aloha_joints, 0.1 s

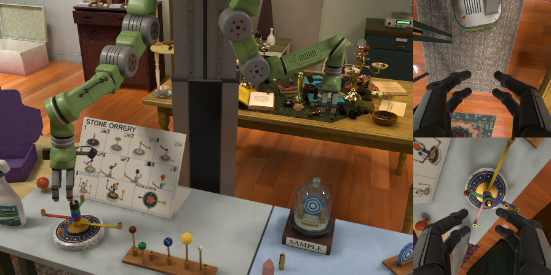R joints 15 11 44 34 26 -102 0, 569 -357 157, 4 -12 -99, 96 29 0, 49, tips 18 -33 147, 18 33 146, -18 33 147, -18 -33 147. L joints 102 -31 44 96 126 140 13, 23 480 195, 0 0 -100, -98 18 0, 40, tips 18 28 147, 18 -28 147, -18 -28 147, -18 28 146. Torso joints 818. Base. Camera 1533 123 847, -88 -6 -46, -7 100 0
[1.778, -0.535, 0.767, 1.671, 2.197, 2.449, 0.234, 0.32, 0.018, 0.028, 0.147, 0.018, -0.028, 0.147, -0.018, -0.028, 0.147, -0.018, 0.028, 0.146, 0.264, 0.190, 0.775, 0.586, 0.447, -1.785, 0.001, 0.39, 0.018, -0.033, 0.147, 0.018, 0.033, 0.146, -0.018, 0.033, 0.147, -0.018, -0.033, 0.147, 0.818, 0.000, 0.000, 0.000]

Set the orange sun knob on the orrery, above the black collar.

[1.778, -0.541, 0.777, 1.666, 2.198, 2.448, 0.235, 0.32, 0.018, 0.028, 0.147, 0.018, -0.028, 0.146, -0.018, -0.028, 0.146, -0.018, 0.028, 0.146, 0.359, 0.089, 0.834, 0.670, 0.497, -1.849, -0.173, 0.39, 0.018, -0.032, 0.147, 0.018, 0.033, 0.146, -0.018, 0.033, 0.147, -0.018, -0.032, 0.146, 0.818, 0.000, 0.000, 0.000]
